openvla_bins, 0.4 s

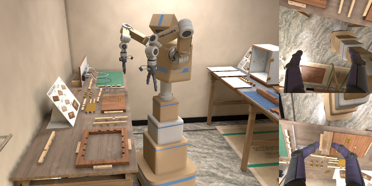R -140 -194 2266, 2 94 35, 17 34 -92, 32, tips 0 -25 146, 0 24 146. L 82 -48 1669, 1 94 35, -32 -33 89, 126, tips 0 75 146, 0 -74 147. Base. Camera 849, -1 -94 -35

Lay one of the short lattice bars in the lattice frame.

91 139 192 128 132 129 64 128 128 128 128 128 128 128 128 128 128 128 128 255 128 128 128 128 128 128 128 128 128
